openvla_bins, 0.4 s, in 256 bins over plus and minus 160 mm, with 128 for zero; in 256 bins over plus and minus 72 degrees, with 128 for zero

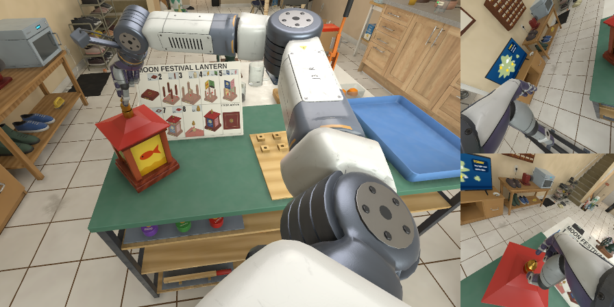R -307 -161 634, -19 79 58, -56 -57 60, 26, tips 15 18 124, 15 75 125, 6 43 74, -10 40 66, -21 39 60. L -472 116 380, 0 72 69, 81 40 -42, 96, tips 15 12 123, 21 -106 124, 4 -106 125, -13 -107 122, -28 -104 102. Base. Head -54 44. Camera 621, 0 -72 -69

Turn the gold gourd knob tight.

127 125 124 141 122 102 69 128 128 128 128 128 128 128 128 128 128 128 128 128 128 128 128 128 128 128 128 128 255 128 128 128 128 128 128 128 128 128 128 128 128 128 128 128 128 128 128 128 128
